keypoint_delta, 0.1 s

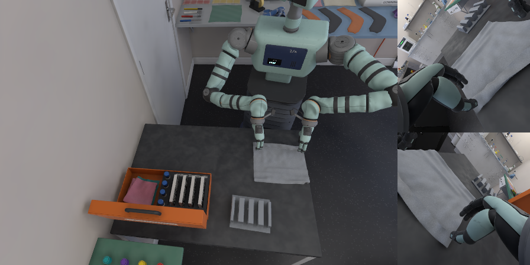R 218 962 622, 0 100 0, -5 0 -100, 36, tips 13 15 104, 18 64 105, 3 64 105. L 413 962 599, 0 100 0, 21 0 98, 37, tips 13 -15 104, 17 -64 106, 3 -64 105. Base. Camera 1010, -6 80 59, 100 8 0

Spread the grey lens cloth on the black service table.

R500500498t500500500i500499500m500500500 L500500498499501496501500504t500500500i500500500m500500500 B500500500
